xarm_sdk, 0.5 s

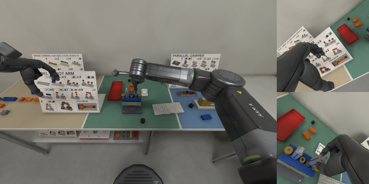R 528 18 1054, 1 -1 -100, 100 1 1, 6, tips 16 31 124, 17 60 125, 7 45 63, -10 43 56, -22 42 51. L 366 360 1214, 0 0 -100, -100 0 0, 76, tips 15 -1 124, 24 -92 125, 6 -92 125, -10 -40 66, -22 -39 59. Base. Head 0 45. Camera 74 3 1470, 71 0 -71, 0 -100 0
right.set_servo_cartesian([528.0, 18.1, 1054.5, 179.6, 0.5, 90.8])
right.set_gripper_position(53)
right.move_thumb(16.3, 31.3, 124.4)
right.move_index(17.0, 59.7, 125.4)
right.move_middle(6.8, 44.8, 62.9)
right.move_ring(-10.0, 42.6, 56.0)
right.move_little(-21.9, 42.0, 51.1)
left.set_servo_cartesian([366.0, 359.6, 1214.3, 179.8, -0.2, -90.1])
left.set_gripper_position(674)
left.move_thumb(15.1, -1.2, 124.4)
left.move_index(23.9, -92.2, 124.9)
left.move_middle(6.5, -92.4, 125.5)
left.move_ring(-10.1, -40.2, 66.1)
left.move_little(-21.7, -39.2, 59.2)
base.move(0.0, 0.0, 0.0)
head.move(0.1, 44.9)

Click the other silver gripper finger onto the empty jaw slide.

right.set_servo_cartesian([528.1, 18.0, 1047.4, 179.7, 1.0, 89.0])
right.set_gripper_position(0)
right.move_thumb(20.7, 60.4, 112.2)
right.move_index(20.5, 32.5, 112.4)
right.move_middle(6.8, 44.8, 62.8)
right.move_ring(-10.1, 42.8, 55.6)
right.move_little(-21.5, 42.0, 51.3)
left.set_servo_cartesian([366.0, 359.4, 1214.4, 179.8, -0.1, -90.2])
left.set_gripper_position(676)
left.move_thumb(15.2, -0.3, 124.4)
left.move_index(23.9, -92.8, 125.4)
left.move_middle(6.4, -92.3, 125.5)
left.move_ring(-10.2, -40.3, 65.3)
left.move_little(-21.4, -39.2, 59.2)
base.move(0.0, 0.1, 0.0)
head.move(0.0, 44.9)
